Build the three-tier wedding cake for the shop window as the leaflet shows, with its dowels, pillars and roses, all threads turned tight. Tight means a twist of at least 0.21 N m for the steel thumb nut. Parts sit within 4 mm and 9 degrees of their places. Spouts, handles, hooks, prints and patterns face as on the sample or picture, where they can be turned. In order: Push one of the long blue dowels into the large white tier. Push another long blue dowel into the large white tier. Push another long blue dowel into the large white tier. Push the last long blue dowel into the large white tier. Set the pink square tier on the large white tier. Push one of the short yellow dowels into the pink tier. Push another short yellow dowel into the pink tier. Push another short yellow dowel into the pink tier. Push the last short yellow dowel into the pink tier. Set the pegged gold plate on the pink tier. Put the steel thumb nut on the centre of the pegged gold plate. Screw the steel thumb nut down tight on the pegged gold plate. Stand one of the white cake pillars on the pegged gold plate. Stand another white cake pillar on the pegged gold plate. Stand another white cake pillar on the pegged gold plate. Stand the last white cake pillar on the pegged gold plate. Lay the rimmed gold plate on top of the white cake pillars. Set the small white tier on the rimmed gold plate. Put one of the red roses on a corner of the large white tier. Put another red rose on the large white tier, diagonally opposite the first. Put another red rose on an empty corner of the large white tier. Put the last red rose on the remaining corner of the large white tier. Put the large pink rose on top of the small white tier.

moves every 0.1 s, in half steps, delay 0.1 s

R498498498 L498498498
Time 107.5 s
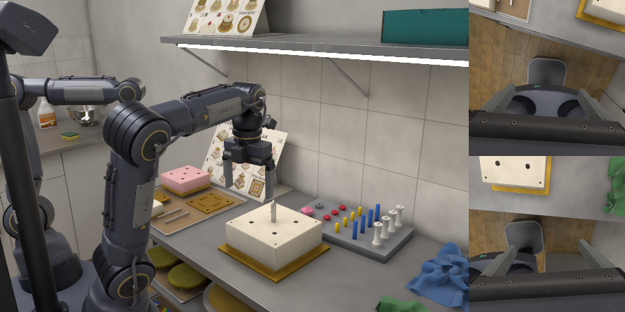C519 R506606488500600500579500439110e458549427 L431608529500600500579500439110e352548530

B505498504
B516492514
B530486525
B541481534
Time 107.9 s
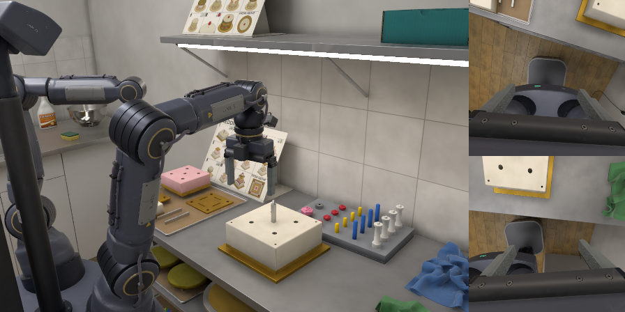C519 R513606498500600500582500443110e466549433 L435608536500600500583500444110e356548532

B545480537
R500500502 B542482535
B533486527
B519492516
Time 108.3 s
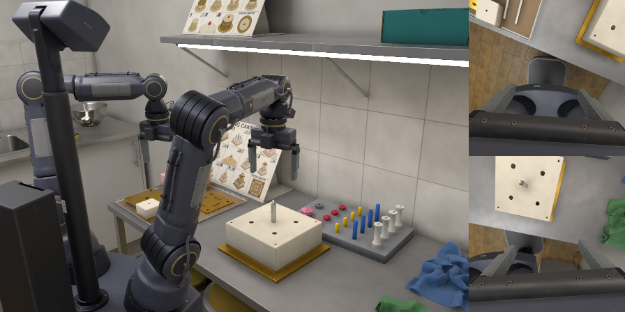C519 R526607519499600500587500451110e485549451 L445608549500600500587500451110e367548538

L492498495
hold
hold
hold
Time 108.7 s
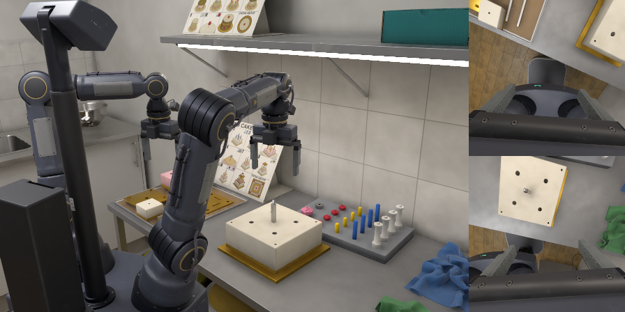C519 R525606519500600500588500452110e486549452 L444608549500600500588500452110e367548538

hold
hold
hold
hold
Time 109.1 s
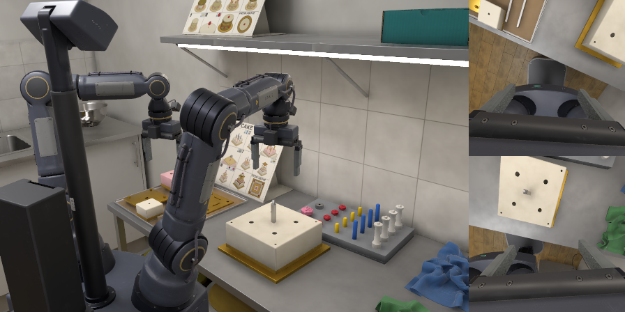C519 R526606520500600500588500452110e487549453 L445608550500600500588500452110e367548539

R512510505500500500460 L493502511500500494460
R531522514502500500460 L490506527499502486460
R554538522504500498460 L485512541500504476460
R570550529504500496500 L482514548499504468500
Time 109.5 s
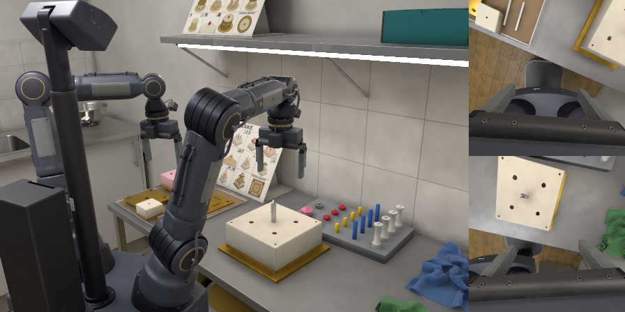C519 R533611523500600501588500452099e491550456 L443610555510600499586491451110e361548537

R579554532506500496460 L482512548497504464500
R581556534506500496460 L484512547497504464467
R581558534506500496460 L486514545497504464500
R579556536508500495500 L485512543495504464500
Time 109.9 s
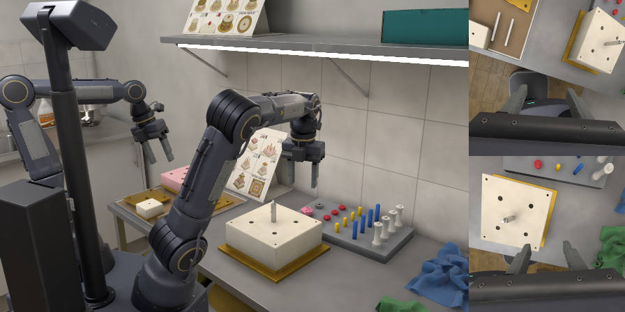C519 R553625531503600505588500452034e502554466 L440613567539592496578464448064e350550531

R581558536508500495500 L482514546495504464500
R579556534506500496500 L482516546495504466500
R577558534506500496500 L485518537498504474500
R579558538508500495500 L490518525499502482500
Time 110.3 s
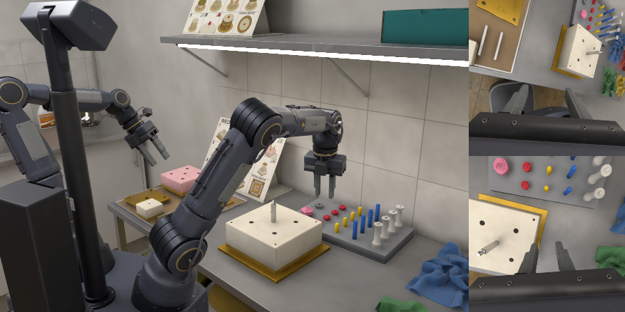C519 R570638539505599509588500452030e514562476 L436617576558581492567447448064e347550528

R579560538508500495500 L495512510499502490500
R577560536506500496500
R573560538506500496500 L498498498
R569558539506500496500
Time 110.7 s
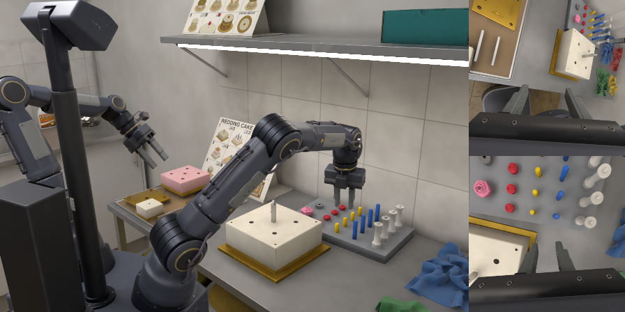C519 R585650547507599513588500452030e526575486 L436618577561579491565444448064e348550529

R551546532
R532532524504500498500
R513514513
hold
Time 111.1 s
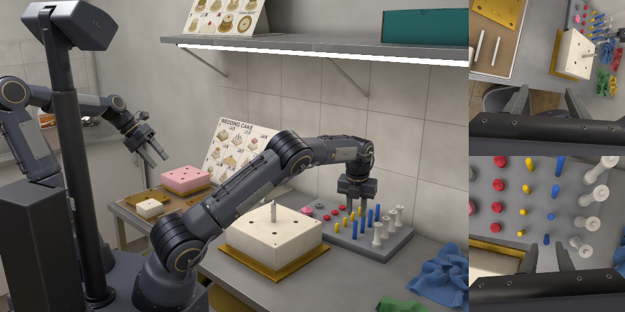C519 R593658552508599515588500452030e531584492 L436618577560579491565445448064e348550529

hold
hold
hold
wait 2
R496496498 L496498496
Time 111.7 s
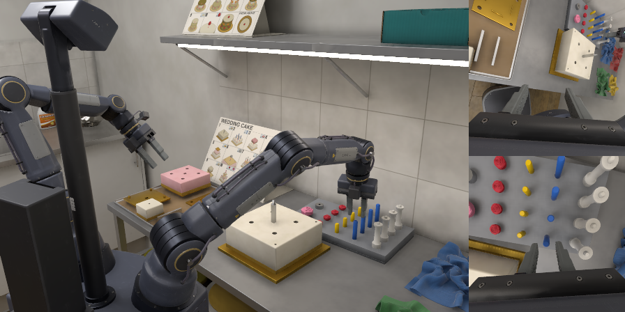C519 R593658552508598515588500452030e531584492 L436618577560579491565445448064e348550529

hold
hold
hold
R498508500
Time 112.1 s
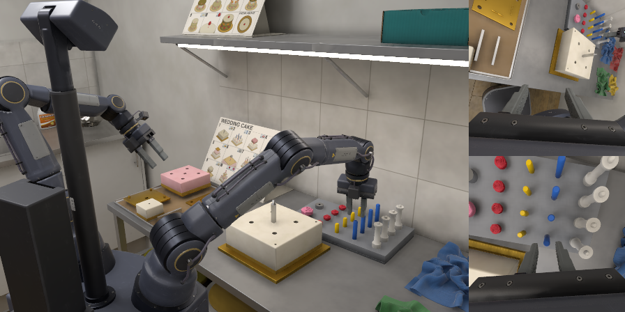C519 R593658552508598515588500452030e531584492 L436618577560579491565445448064e347550528

R498520502
R498532500
R498538500
R498530498
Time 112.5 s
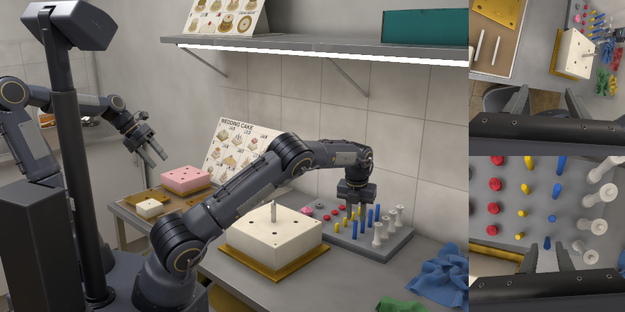C519 R593664553508598515588500452030e532586492 L436618577560579491565445448064e347550528

R498520498
R500508498
hold
hold
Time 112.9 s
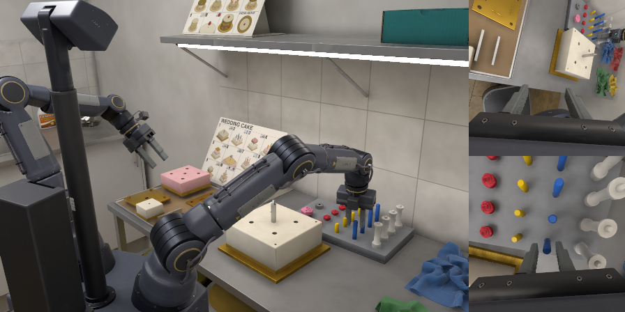C519 R593667553508599515588500452030e533587493 L436618577560579491565445448064e347550528

hold
R498496498500500500470
hold
hold
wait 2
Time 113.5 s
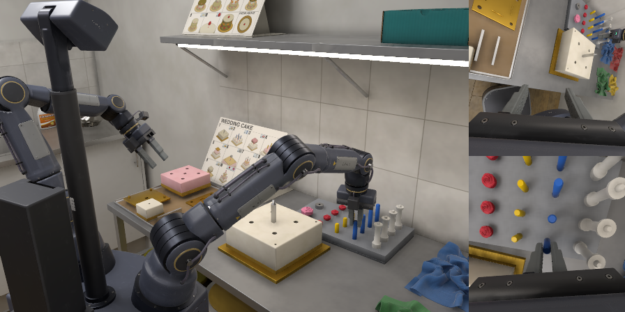C519 R593667553508599515588500452012e533587493 L436618577560579491565445448064e347550528

hold
R498490500
R498474500
R498460500
R498458504
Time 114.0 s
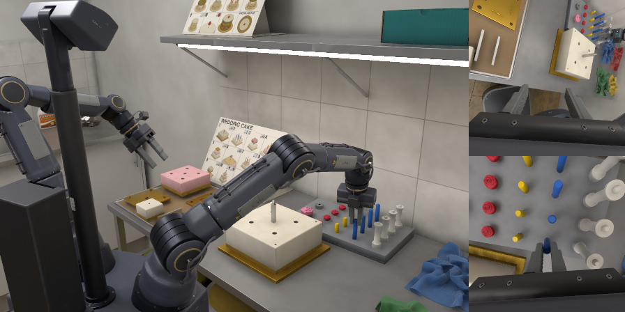C519 R593664553508599515588500452012e532585493 L436618577560579491565445448064e347550528

R491454515
R478446530
R459438533
R436436527
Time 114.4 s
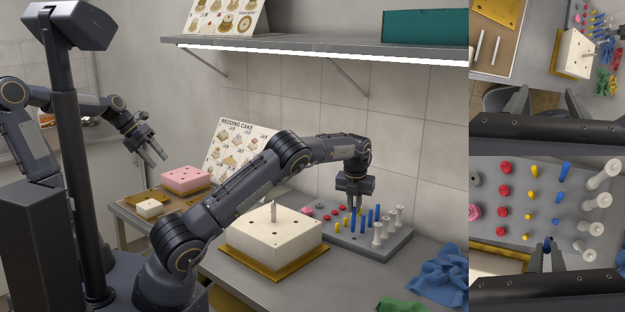C519 R590653557508598515588500452012e528582495 L436618577560579491565445448064e347550528

R419436518e465448483
R411438513
R410446507
R406450505
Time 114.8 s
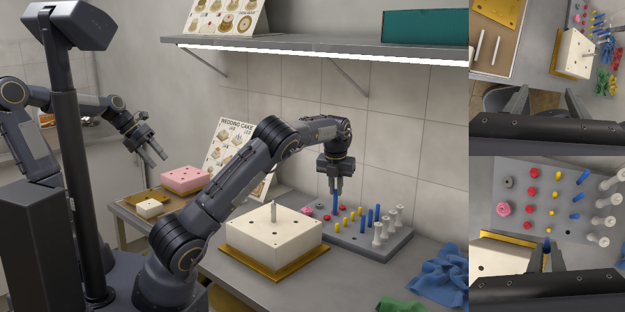C519 R573640561509598515588500452012e520569490 L436618577560579491565445448064e347550528

R406454501
R402456500
R399460496
R399466494
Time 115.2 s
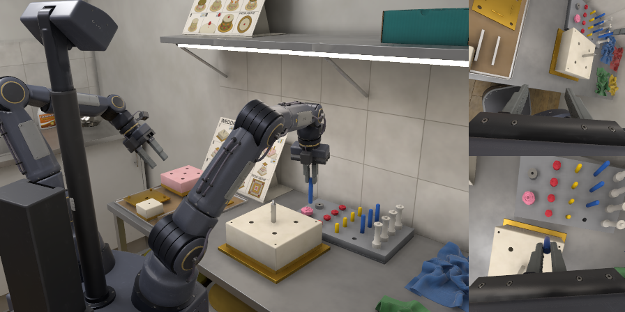C519 R550630562509598515588500452012e510560484 L436618577560579491565445448064e347550528

R399474490
R397482488
R400494484
R400508478
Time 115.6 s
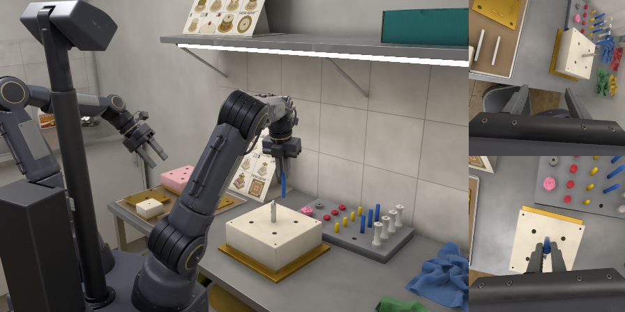C519 R530626560509598515588500452012e502554476 L436618577560579491565445448064e347550528

R409528471
R421550468
R443556470
R468548476
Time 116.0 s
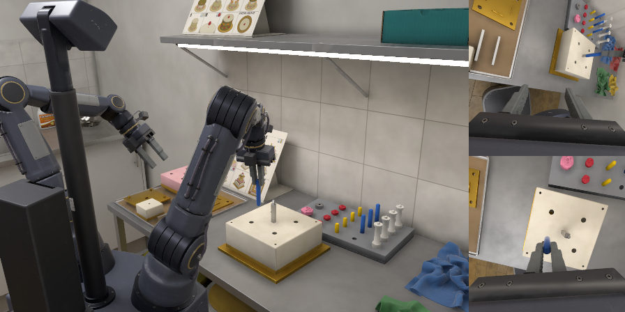C519 R511635553508598515588500452012e497552471 L436618577560579491565445448064e347550529

R487530485
R495512492
hold
hold
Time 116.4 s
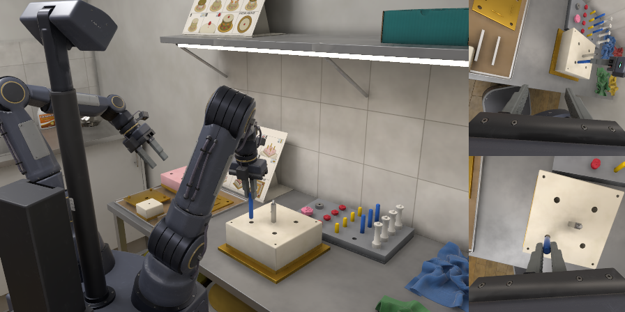C519 R509640552508599515588500452012e497552471 L436618577560579491565445448064e348550529

hold
hold
R500500498
hold
hold
R500498498
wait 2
R500512498500500498500
R500524500
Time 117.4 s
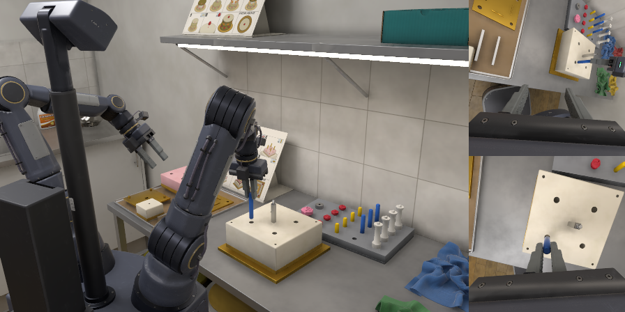C519 R510641552509598515588500452012e498552471 L436618577560579491565445448064e347550528

R498528500
R498530498
R500542496
R500556496
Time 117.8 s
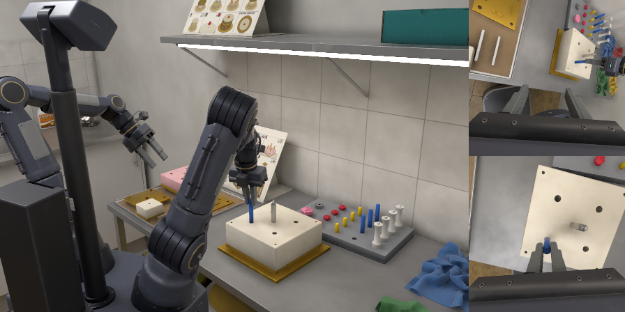C519 R510648552509598515588499452012e499553474 L436618577560579491565445448064e347550529

R500562498
R500558498
R500546496
R500532496
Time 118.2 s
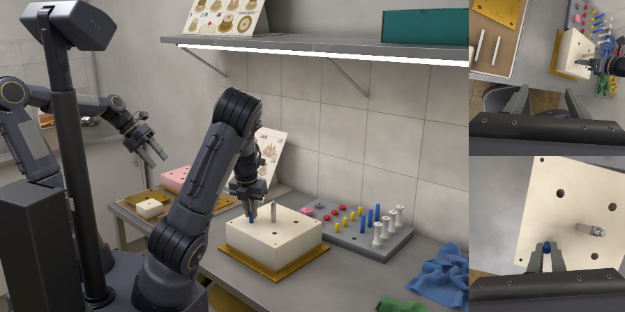C519 R510659552509598515588499452012e502554480 L436618577560579491565445448064e348550529

hold
R500508496
hold
hold
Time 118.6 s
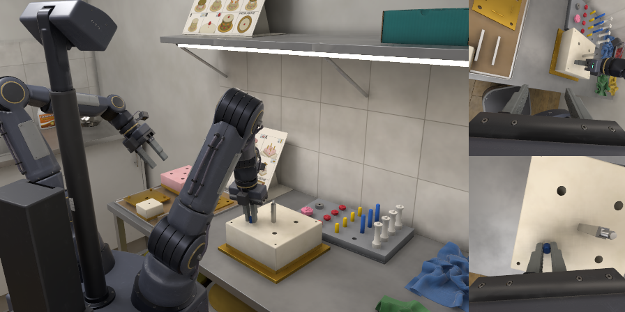C519 R510660552509598515588499452012e502555481 L436618577560579491565445448064e348550529

R500502498498500500518
hold
hold
hold
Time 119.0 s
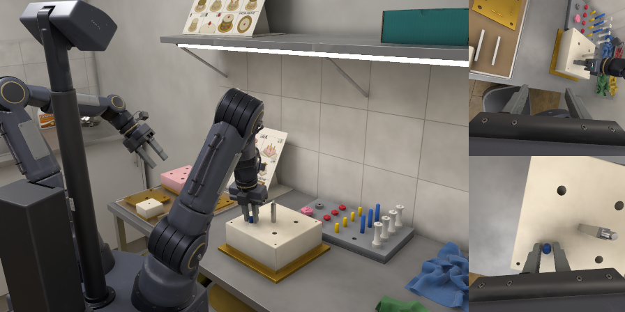C519 R510661552509599515588499452030e502555481 L436618577560579491565445448064e348550529

R500496496
R504474496
R510456497
R520462496
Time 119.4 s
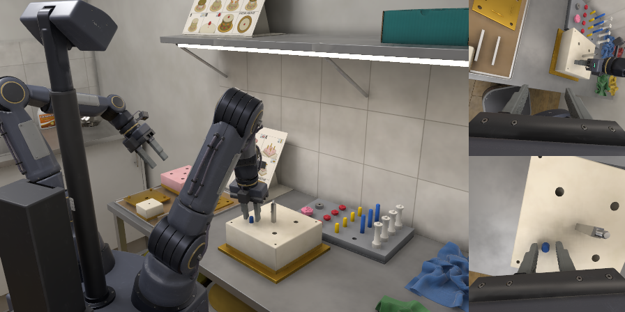C519 R511656551509599515588499452030e501554478 L436618577560579491565445448064e347550528

R528482494
R520500494
R508510497
R500516498
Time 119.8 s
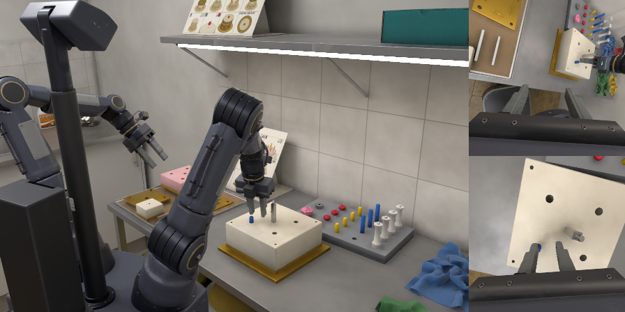C519 R515655551509599514588499452030e502554477 L436618577560579491565445448064e347550529

R500520498
R500520498
R500526498
R500526498
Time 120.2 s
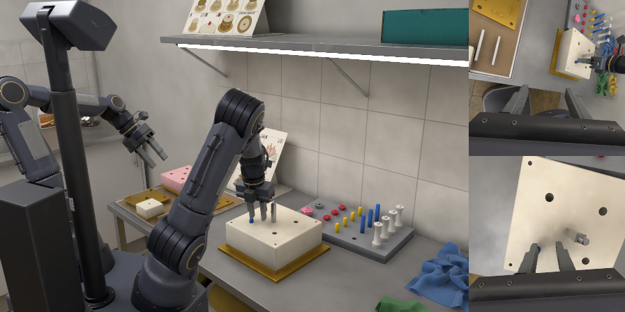C519 R515659551509599515588499452030e503555479 L436618577560579491565445448064e348550529

R500524498
R500516498
hold
hold
R500496498
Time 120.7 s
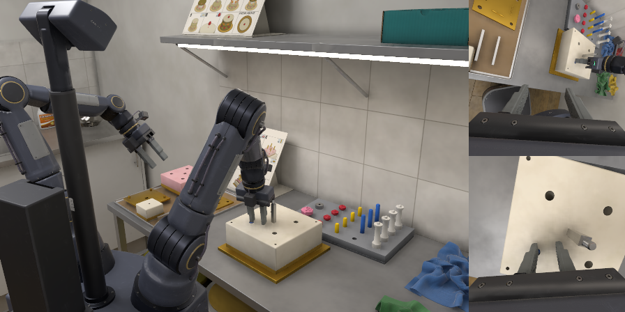C519 R515661551509599515588499452030e503556481 L436618577560579491565445448064e348550529

R498484494
R490478477502500500500
R484478453
R499478432504500498500
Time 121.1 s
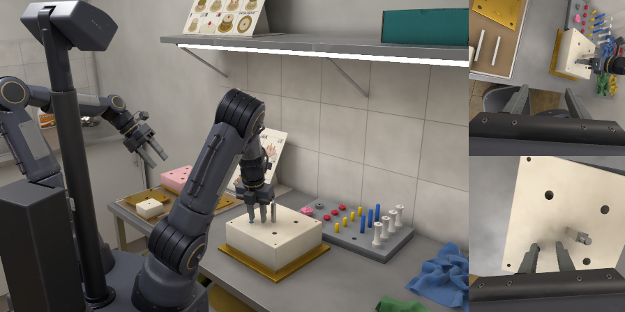C519 R514658548509598515588500452030e500553474 L436618577560579491565445448064e347550528

R522476424
R555478435504500498500 L500500498
R583484453504500498500
R598488474504500498500
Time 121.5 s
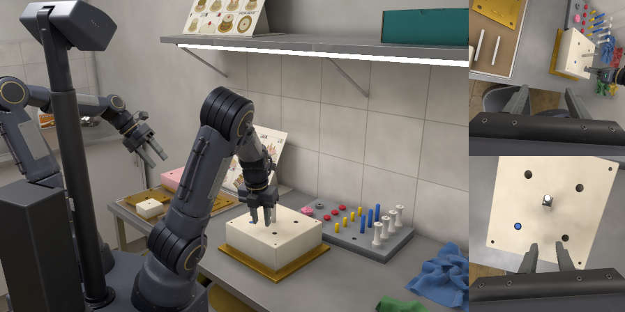C519 R521654534510598518588500452030e495551462 L436618577560579491565445448064e348550529

R603492488504500498500
R604496500504500498500
R605496508504500498500
R604498516504500496500
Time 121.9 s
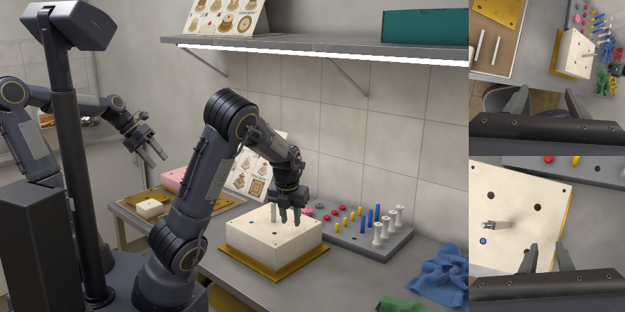C519 R544652532511597521588500452030e501553466 L436618577560579491565445448064e348550529

R604500522506500496500e554530528
R602502526506500498500
R601502530506500498500
R597504540506500496500
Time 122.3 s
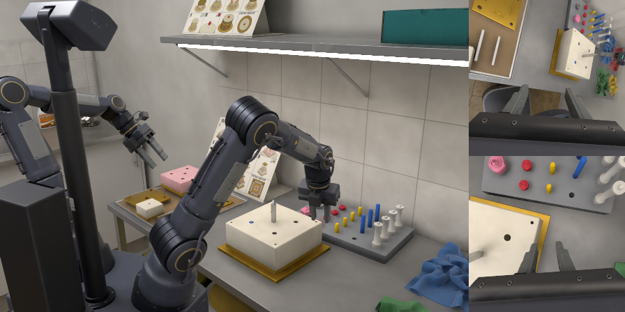C519 R570653538513596525588500453030e514561473 L436618577560579491565445448064e347550528

R592506545
R592508551504500496500
R587508557506500496500
R577510562
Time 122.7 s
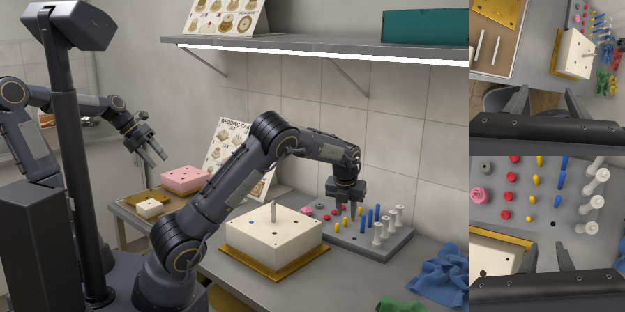C519 R588655548515595527588500453030e526574484 L436618577560579491565445448064e347550528

R567510567504500498500
R551510560504500498500
R529506542
R512500521
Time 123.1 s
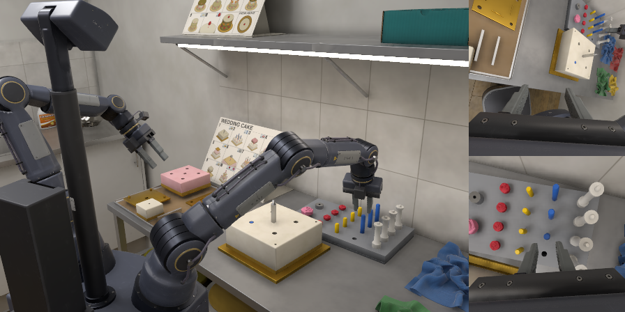C519 R601658560515594529588500453030e533588495 L436618577560579491565445448064e347550528

R502496506
hold
R498498498502500498500
hold
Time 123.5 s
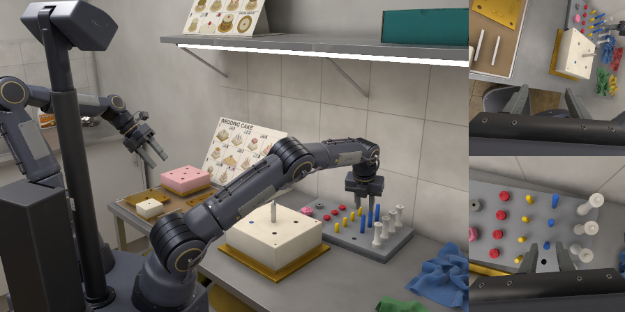C519 R602658562516594530588500453030e533589496 L436618577560579491565445448064e347550528

hold
R498508500
R498518502
R498530500
